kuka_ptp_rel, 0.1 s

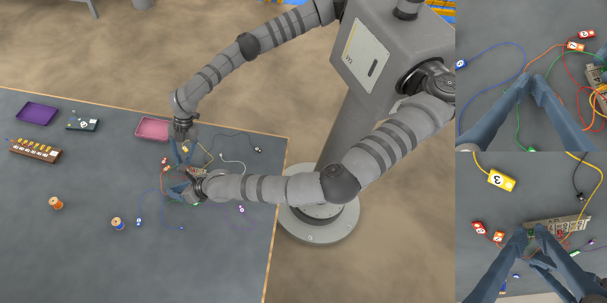R joints 66 10 -62 53 90 -83 1, 717 -10 31, 22 35 -91, -85 52 0, 11. L joints 83 23 -116 63 -89 16 -19, 778 85 19, 59 -46 -67, -75 -62 -23, 2. Camera 730 610 1016, -16 -52 -84, -95 31 -2

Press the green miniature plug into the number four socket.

R: PTP_REL {A1 0.12, A2 -0.45, A3 0.00, A4 -0.60, A5 -0.11, A6 0.14, A7 -0.17}
L: PTP_REL {A1 -0.01, A2 0.00, A3 0.02, A4 -0.01, A5 0.03, A6 0.01, A7 -0.05}
L: GRIP(6.1)
